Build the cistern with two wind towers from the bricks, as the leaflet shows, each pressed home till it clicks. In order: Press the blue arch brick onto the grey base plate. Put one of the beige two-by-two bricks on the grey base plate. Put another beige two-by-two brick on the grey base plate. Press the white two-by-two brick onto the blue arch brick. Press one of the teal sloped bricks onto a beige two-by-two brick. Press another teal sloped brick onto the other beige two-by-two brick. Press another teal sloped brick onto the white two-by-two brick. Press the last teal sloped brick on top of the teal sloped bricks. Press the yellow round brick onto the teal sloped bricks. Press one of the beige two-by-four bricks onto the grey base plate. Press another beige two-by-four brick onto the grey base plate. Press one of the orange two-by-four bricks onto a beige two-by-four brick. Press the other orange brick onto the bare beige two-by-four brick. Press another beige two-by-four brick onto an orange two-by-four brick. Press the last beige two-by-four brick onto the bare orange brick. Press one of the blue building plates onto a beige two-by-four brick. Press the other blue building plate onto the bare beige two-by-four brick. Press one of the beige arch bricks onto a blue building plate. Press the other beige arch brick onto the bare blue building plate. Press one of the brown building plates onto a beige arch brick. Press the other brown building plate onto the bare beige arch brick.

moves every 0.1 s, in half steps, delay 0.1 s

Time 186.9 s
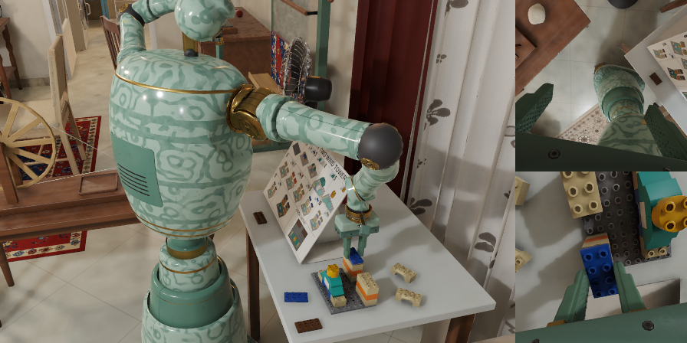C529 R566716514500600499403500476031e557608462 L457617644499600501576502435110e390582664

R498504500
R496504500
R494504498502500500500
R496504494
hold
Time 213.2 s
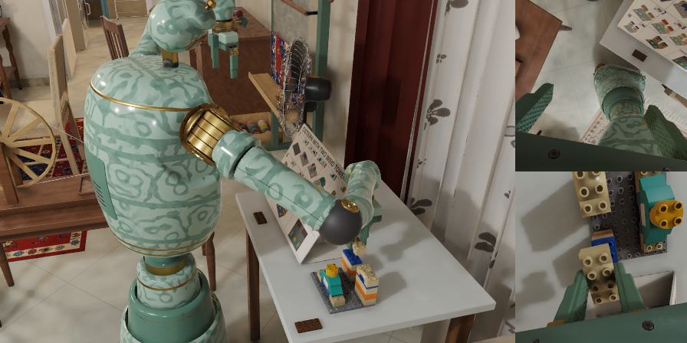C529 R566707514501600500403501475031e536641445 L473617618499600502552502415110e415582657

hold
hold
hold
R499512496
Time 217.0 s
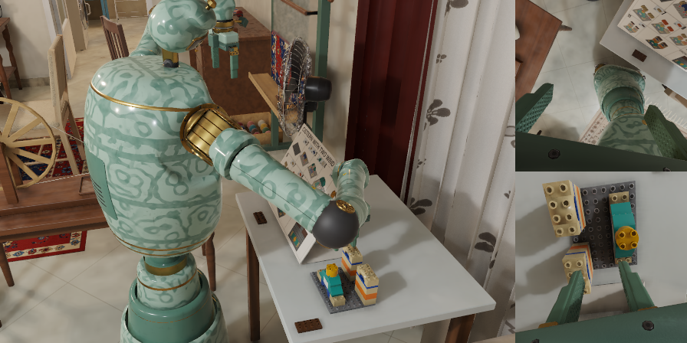C529 R556702506500600501406500465042e532635435 L474617618499600502552502415110e415582657

R424514491500452500500
R423514503500450500500
R442512508500460500500
R461508508501472502500
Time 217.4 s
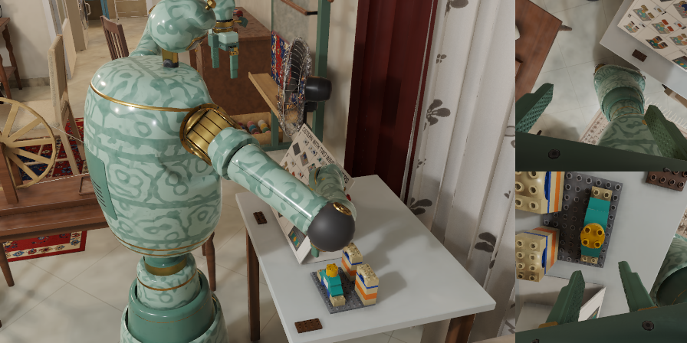C529 R541704505501600501424501435042e529634432 L473617618499600502552502415110e415582657

R469506508501478502500
R468506510500476500500
R455510523500462500500
R442512535500446500500e528532556
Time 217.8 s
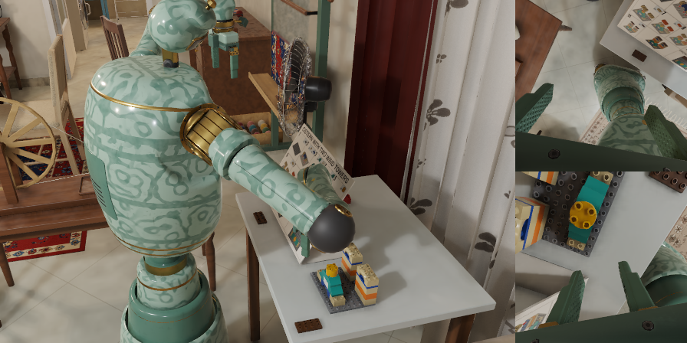C529 R534705507500600501438501421042e530636433 L474617618499600502552502415110e415582657

R438514549500434500500
R442516560500428500503
R447516571500424500500
R455516577500424500500
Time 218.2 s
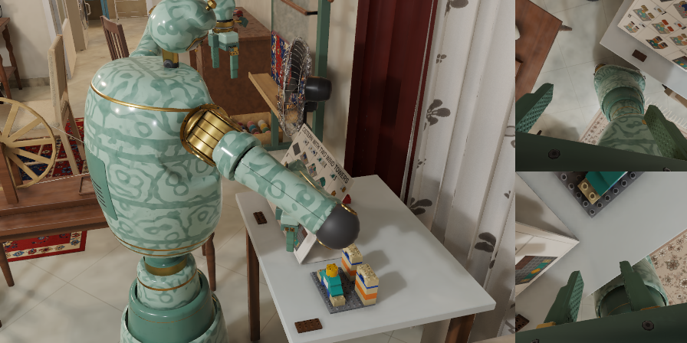C529 R521709519500600501485500401045e535643445 L474617618499600502552502415110e415583657

R463514583500424500500
R468514586500424500500e530504621
R469514587500424500500e524496621
R469514587500424500500e511496614
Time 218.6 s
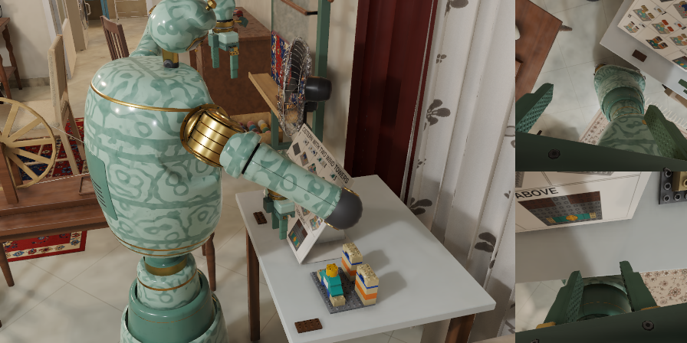C529 R514712538500600500542500409045e541647468 L474617618499600502552502415110e415583657

R468514586500426500500e501496609
R468514586503426501500
R471514587503424501500
R471514587502424499500
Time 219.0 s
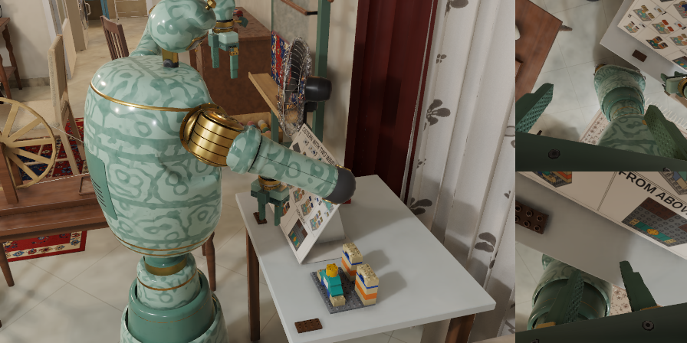C529 R507715557499600499584500446045e542646492 L474617618499600502552502415110e415582657

R468514586500424500500
R470514583500426500503
R472512578502432499500
R474514569503440501500
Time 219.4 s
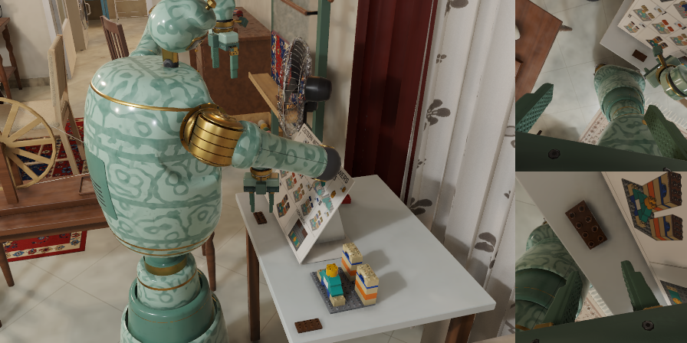C529 R501718576500600499600500501048e536643514 L473617618499600502552502415110e415582657

R483518545501460502500
R490522522500478500500
R495516506502492499500
hold
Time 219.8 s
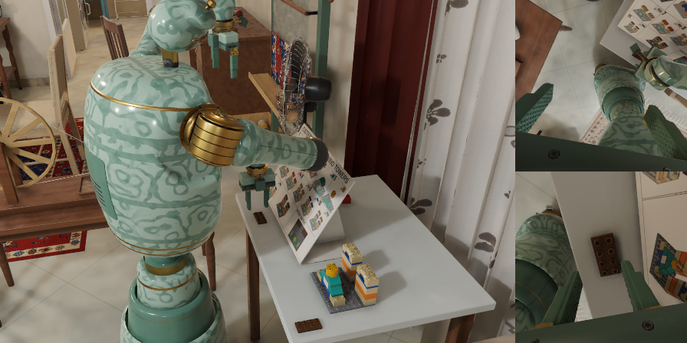C529 R498722585500600499596500527048e530642525 L473617618499600502552502415110e415582657

hold
hold
R504512499
R508524499500502500500
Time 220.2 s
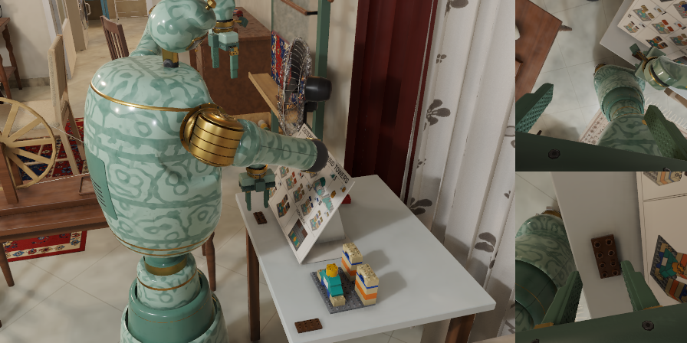C529 R498722585500600500596500527048e530643524 L473617618499600502552502415110e415582657

R508536498
R503542497
R499536496
R497530497
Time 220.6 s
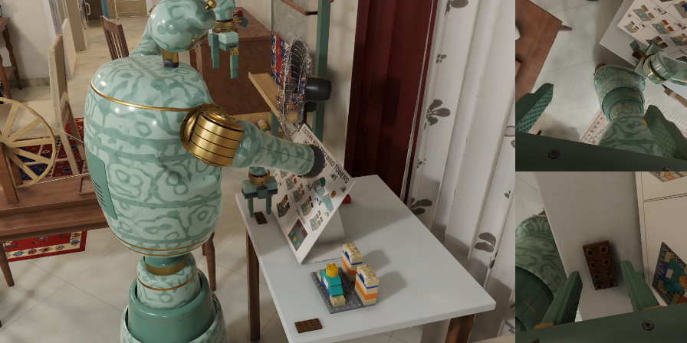C529 R500730585500600499597501526048e528647524 L474617618499600502552502415110e415582657

R497516499
hold
R497500497
R499500496500500500460
R499500496500500500460
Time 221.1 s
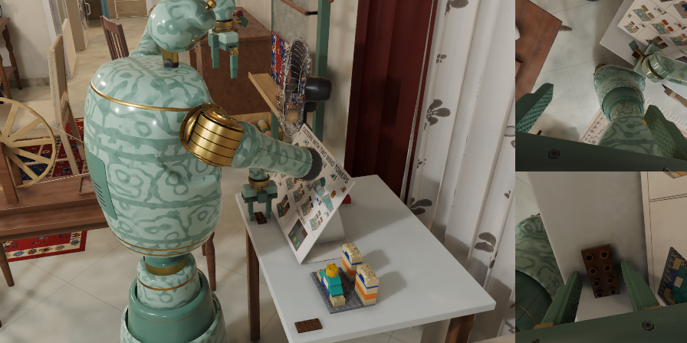C529 R500733585500600499597500526048e526649524 L474617618499600502552502415110e415582657

R497500499500500500460
R497500499500500500490
R498494492500500500490
R498482482499500498490
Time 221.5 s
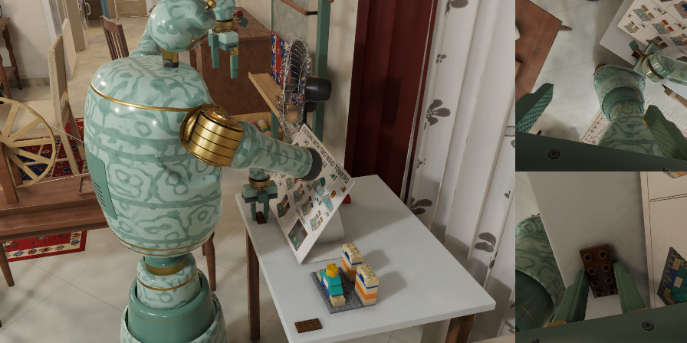C529 R500733586499600499597501526031e526649524 L474617618499600502552502415110e415582657

R502474461
R510472432500500500500
R515474409
R518478398e547490418
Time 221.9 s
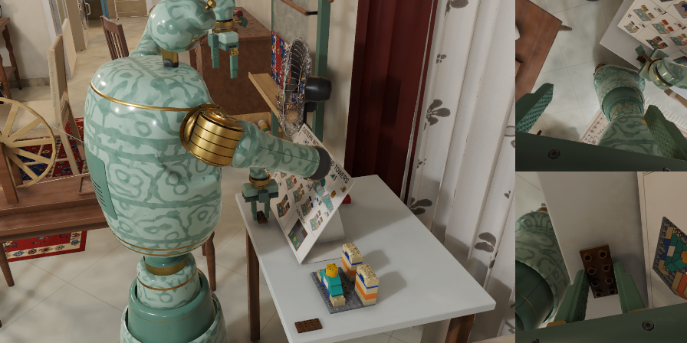C529 R502727577500600500597500526031e533645518 L473617618499600502552502415110e415583657

R519478395
R517478396498502501500
R519478395
R523480394
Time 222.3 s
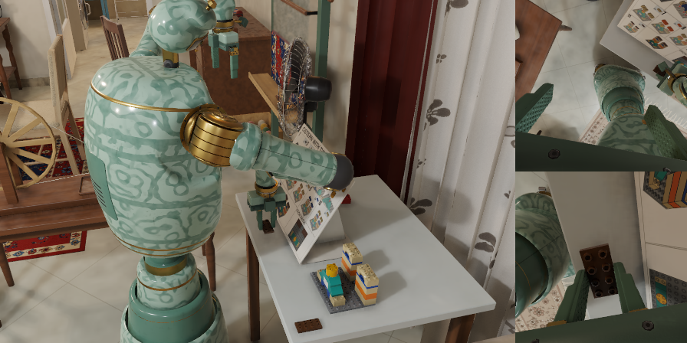C529 R506722556500600501597500525031e543642499 L474617618499600502552502415110e415583657

R531478398
R543478403
R554478412
R564478419
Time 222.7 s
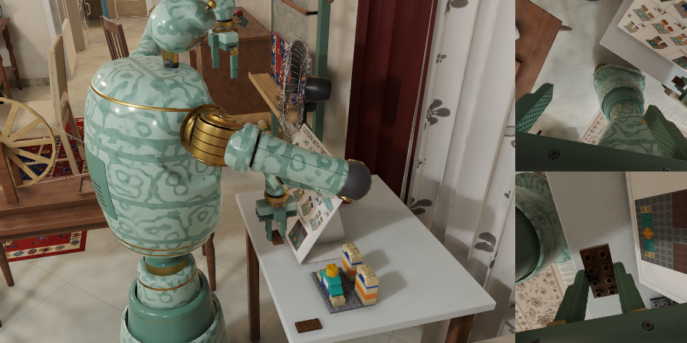C529 R514716535500600501597500525031e547635476 L474617618499600502552502415110e415583657

R575478426
R579478433496502501500
R583478438
R584478440
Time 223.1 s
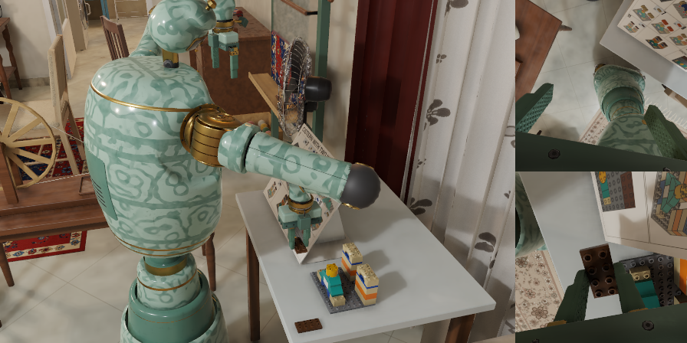C529 R530711519499600500597501525031e545625454 L474617618499600502552502415110e415583657

R581478439
R581478439
R583478438
R581480439
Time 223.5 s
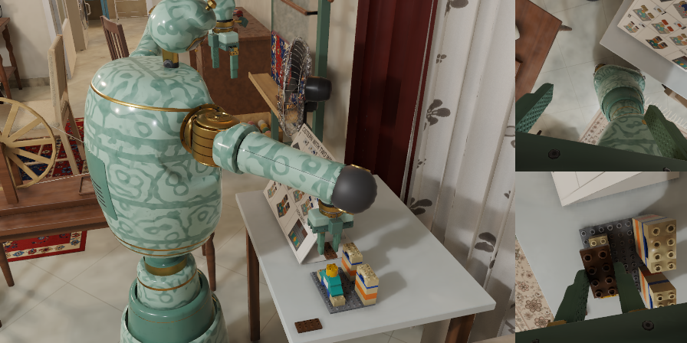C529 R549706506499600500597501524031e539618439 L474617618499600502552502415110e415583657

R576486442
R570496449
R552510460
R529524474
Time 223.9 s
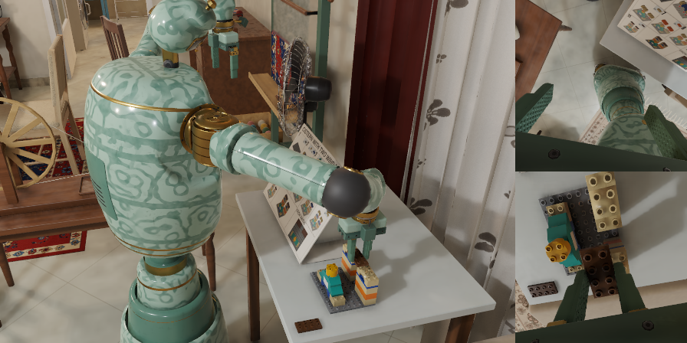C529 R566703494499600500597501524031e534616433 L474617618499600502552502415110e415583657

R511524488
R501512496
R497504497499502498500
R495502497
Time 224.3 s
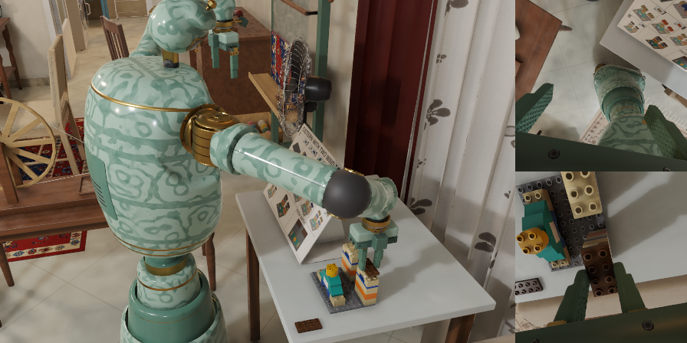C529 R571706491499600500597501524031e535617434 L474617618499600502552502415110e415583657

hold
hold
hold
R497506497
R498512494
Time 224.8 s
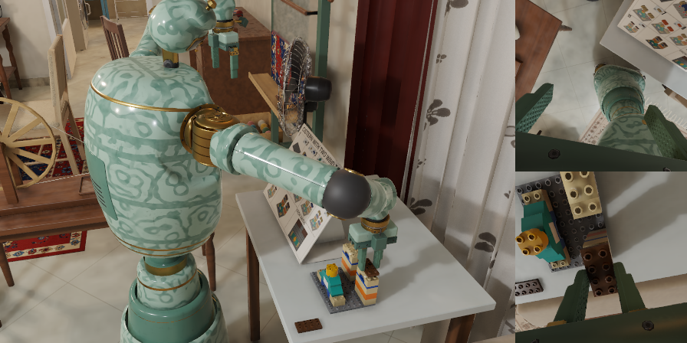C529 R571707491500600500597500523031e535617433 L474617618499600502552502415110e415583657

R496514495
R497510497
R499506496e523502533
R499504496
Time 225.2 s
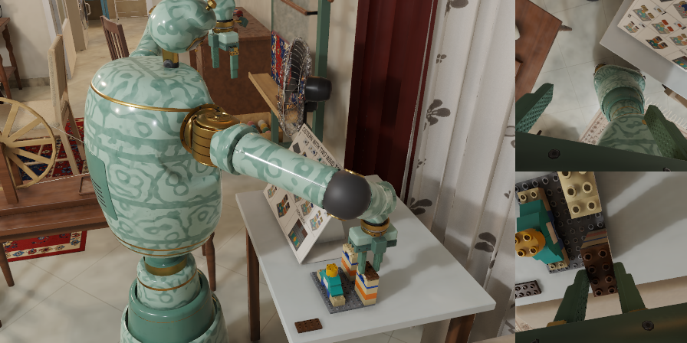C529 R571709491500600500597500523031e535617434 L473617618499600502552502415110e415583657

R499504498
R498504501
R496504499
R493504498
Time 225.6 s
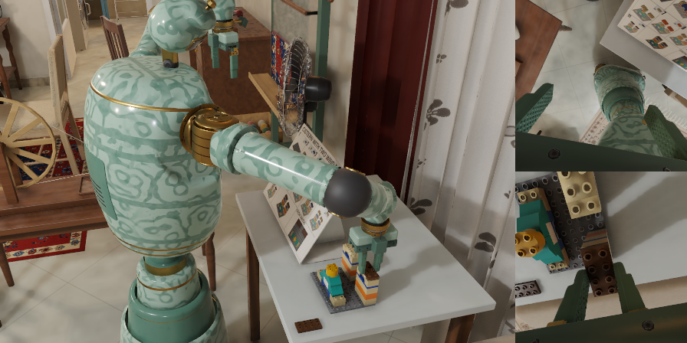C529 R571709491500600500597500523031e536617435 L473617618499600502552502415110e415583657

R492504496
R494504495
hold
R497508497
R497512497
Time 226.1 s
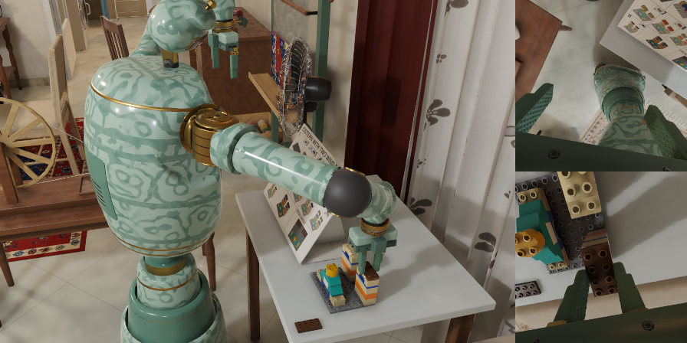C529 R571709491500600500597500523031e535617434 L473617618499600502552502415110e415583657

R497516497
R497522497
R497528497
hold
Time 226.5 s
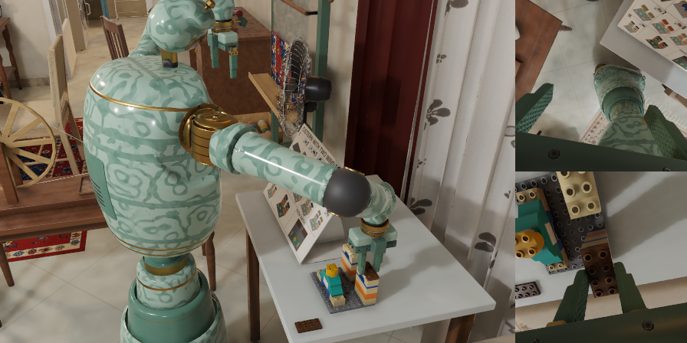C529 R571710491500600500597500523031e536617435 L473617618499600502552502415110e415583657

hold
hold
R496508495
R496500495500500500511
hold
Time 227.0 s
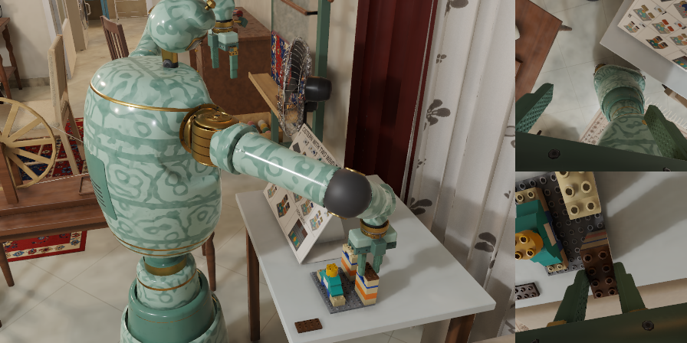C529 R571710491500600500597500523031e536617435 L473617618499600502552502415110e415583657

R495498497
hold
R496498499
R495488497
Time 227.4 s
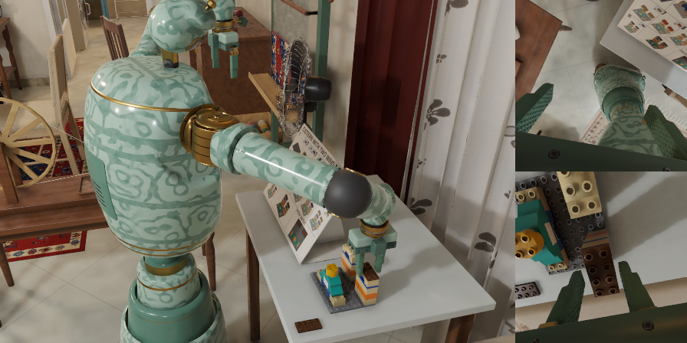C529 R571710491500600500597500523042e536617435 L473617618499600502552502415110e415583657

R492474494500506500500
R474470483500528500500
R454476473500548500503
R440492464500562500500
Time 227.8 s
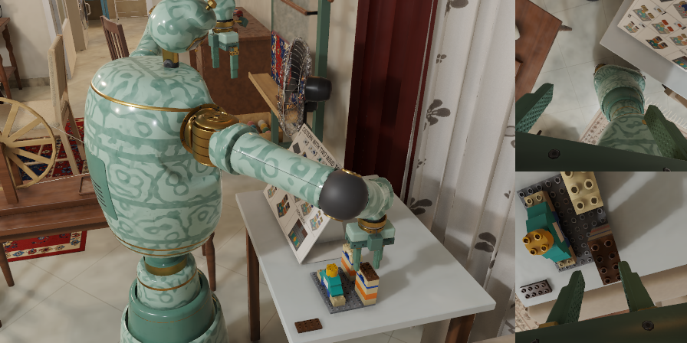C529 R567705489500600500600500509043e533616431 L474617618499600502552502415110e415583657

R433508460500570500500
R431520461500572500500
R431524461500572500500
R433526460500572500500
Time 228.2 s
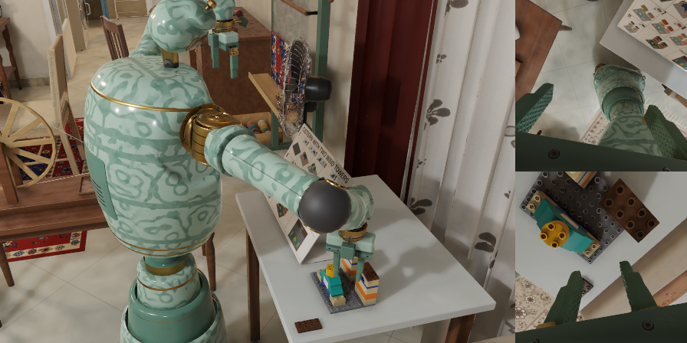C529 R553706481500600500591500458045e524616422 L474617618499600502552502415110e415583657

R433526460500572500500
R431528461500572500500
R432530463500572500503
R439538465501566502500
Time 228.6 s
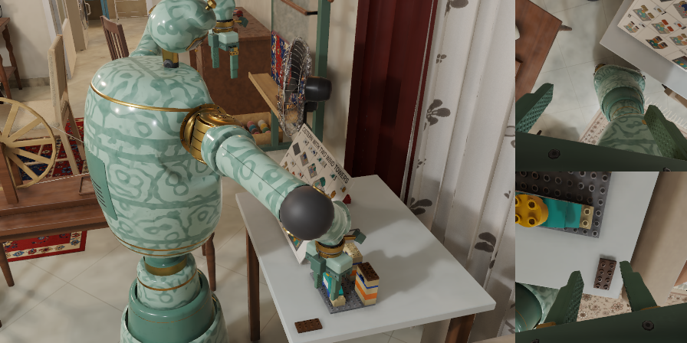C529 R539712473500600500556500417045e516615415 L474617618499600502552502415110e415583657

R448542468500554500500
R464540478500536500500
R482534489500518500500
R492522496
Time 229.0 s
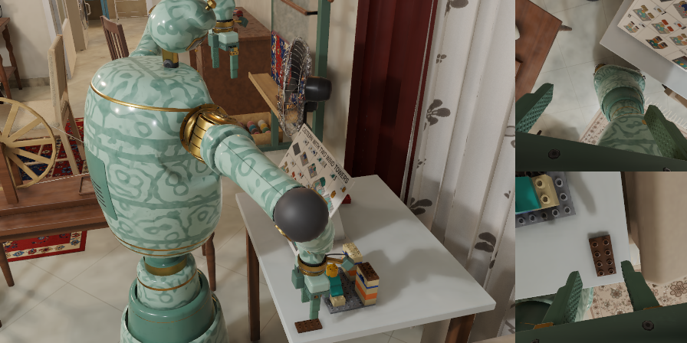C529 R530720467500600500524501403048e513615414 L473617618499600502552502415110e415583657

hold
hold
hold
R497514497
R497526497
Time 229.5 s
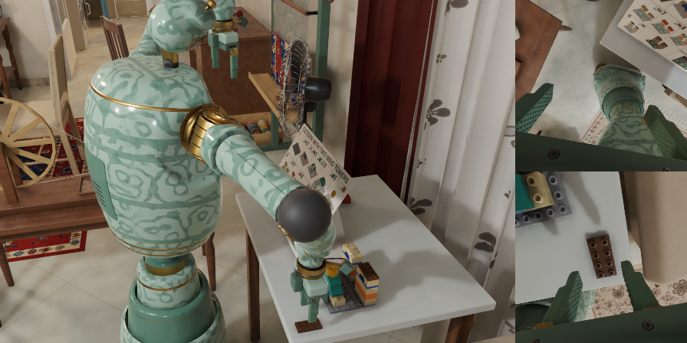C529 R530722467500600500523500403048e514616415 L473617618499600502552502415110e415583657

R497538497
R499542496
R497538497
R497530497
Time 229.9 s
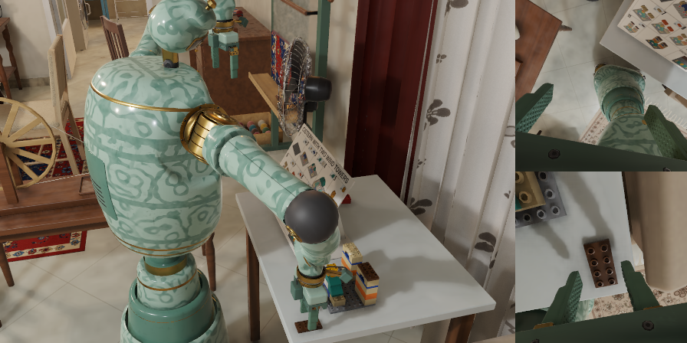C529 R530729467499600500523500403048e519619418 L474617618499600502552502415110e415583657

R495518497
R496506499500500500460
R496502499500500500460
R497502499500500500467
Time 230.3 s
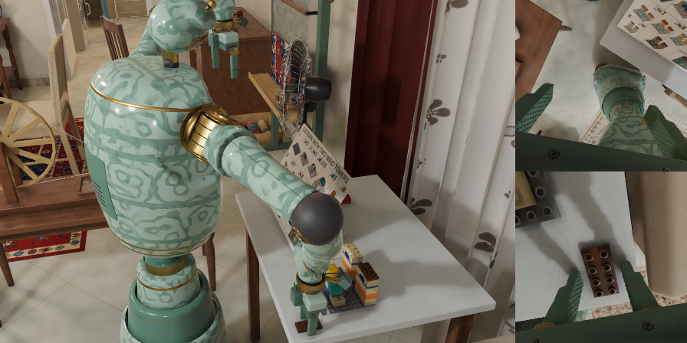C529 R530733467499600500523500403033e521621420 L474617618499600502552502415110e415583657

hold
R497500499
R496486499
R496470501500502500500
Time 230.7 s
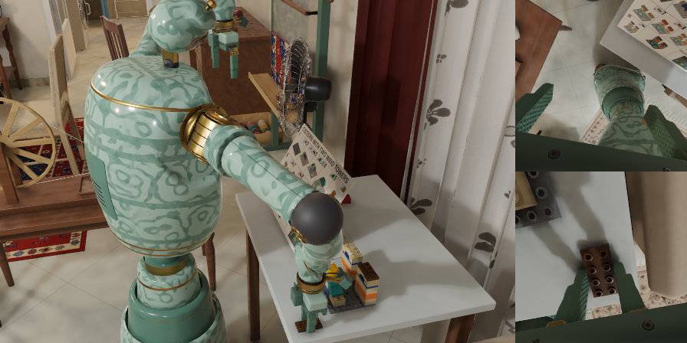C529 R530732467499600500523500403031e521621420 L474617618499600502552502415110e415583657

R502448508500510500500
R509432516499518498500
R521432533499534498500
R535440550500548500500
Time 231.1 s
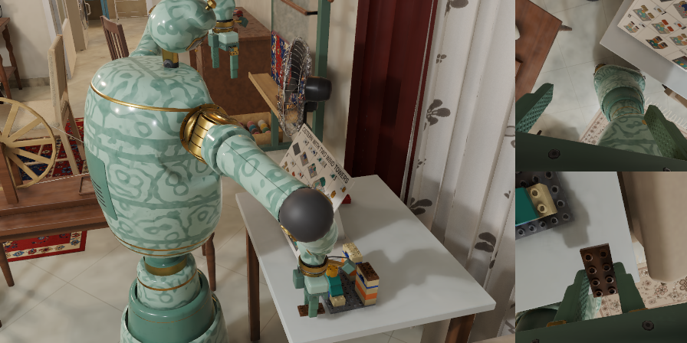C529 R532719470500600500512500401031e515616415 L473617618499600502552502415110e415583657

R545454563498560501500
R551466570498566501500
R553474574500570500500
R553476575501570497500e576520575
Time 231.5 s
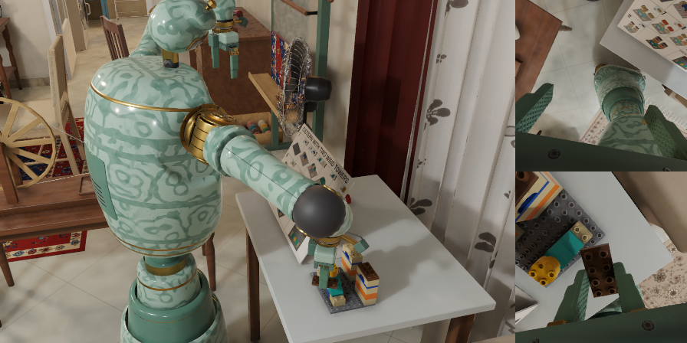C529 R543709484499600500467500406031e521617420 L474617618499600502552502415110e415583657

R551478574499570498500e575514579
R552478572499568498500
R552480572501568497500
R550482570501566497500
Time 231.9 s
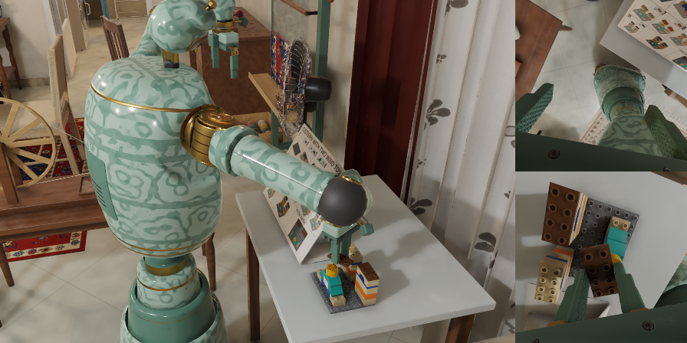C529 R554704500500600500424500435031e533620432 L474617618499600502552502415110e415583657

R543494562500560500500
R535506552500550500500
R520518531501532497500
R508524512501514497500
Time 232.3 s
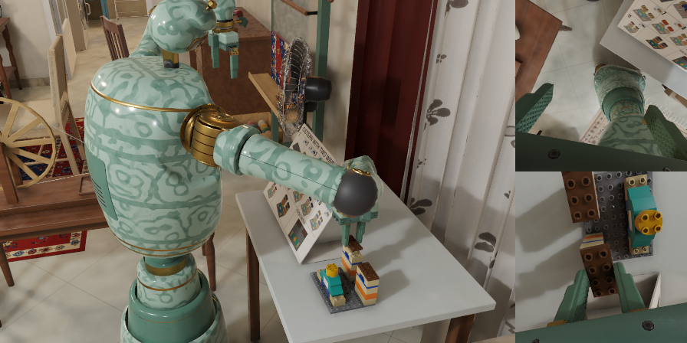C529 R564703514500600500404500472031e541623444 L474617618499600502552502415110e415583657

R501518502
R497508499500500500500
hold
hold
R497508497500502500500
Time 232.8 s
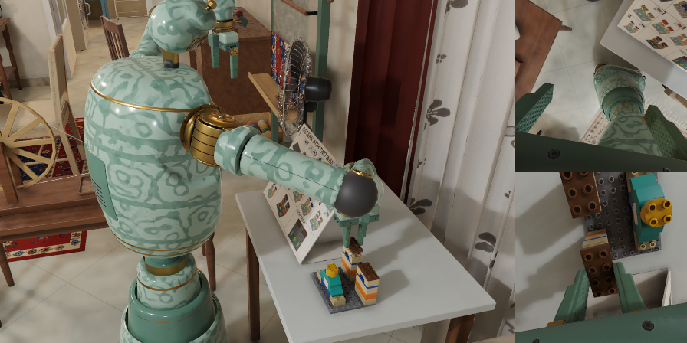C529 R565706515500600501403500475031e542625447 L474617618499600502552502415110e415583657

R497514499
R498516501
R497512499
R497506497
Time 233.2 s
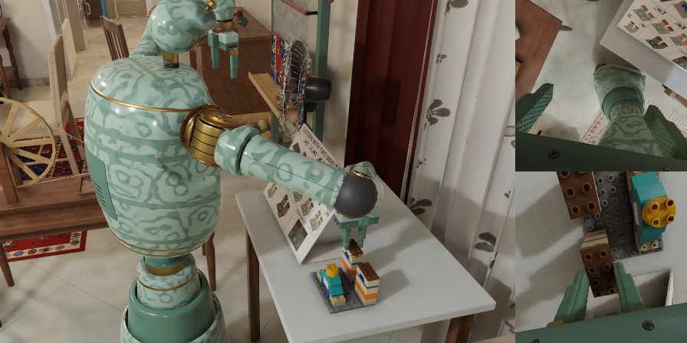C529 R565708515500600501403500476031e542626448 L474617618499600502552502415110e415583657

R499504496
hold
R498502501
R496502499
